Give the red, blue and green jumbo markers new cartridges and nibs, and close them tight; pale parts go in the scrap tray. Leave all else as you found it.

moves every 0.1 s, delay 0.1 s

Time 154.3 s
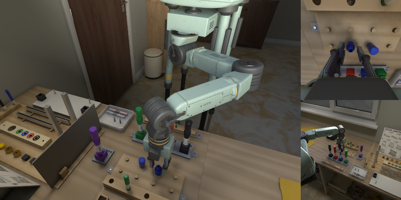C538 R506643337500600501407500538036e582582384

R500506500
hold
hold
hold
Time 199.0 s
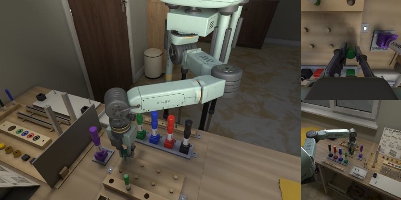C538 R476643348500600500408500538023e562582377

R501506500
hold
R500501500
hold
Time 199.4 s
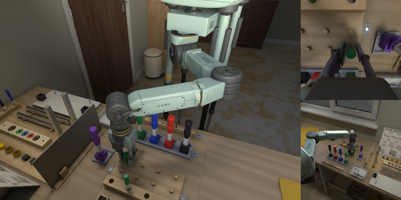C538 R476645348500600499408501538037e562582377

hold
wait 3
R500489500
R500476501
R502462504
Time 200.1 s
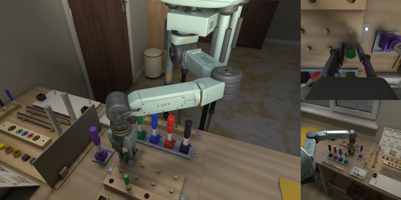C538 R476642348500600500408500538037e562580377

R504454508500500500481
R507451518
R511456527501500500500
R514459534
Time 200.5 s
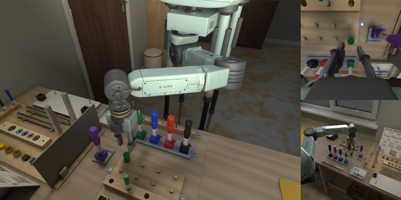C538 R479621356500600499408500538025e566570380

R515463537
R516468538
R516474537e518483514
R511487527
